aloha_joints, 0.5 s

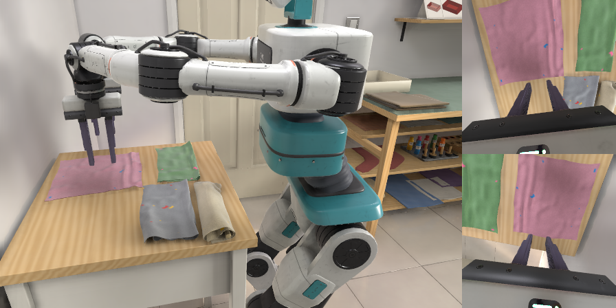R joints 89 21 -83 54 -94 95 -70, 609 -191 896, 0 0 -100, 98 21 0, 35. L joints 95 5 -94 57 96 -90 -25, 561 25 896, 0 0 -100, -97 -23 0, 41. Torso joints 304. Base. Camera 292 841 1270, -7 -91 -41, -100 8 0
[1.657, 0.086, -1.640, 0.992, 1.677, -1.568, -0.438, 0.32, 1.561, 0.374, -1.446, 0.945, -1.646, 1.661, -1.219, 0.28, 0.304, 0.000, 0.000, 0.000]

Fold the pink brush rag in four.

[1.614, 0.048, -1.679, 0.898, 1.671, -1.516, -0.505, 0.28, 1.521, 0.329, -1.460, 0.845, -1.665, 1.607, -1.276, 0.28, 0.304, 0.000, 0.000, 0.000]
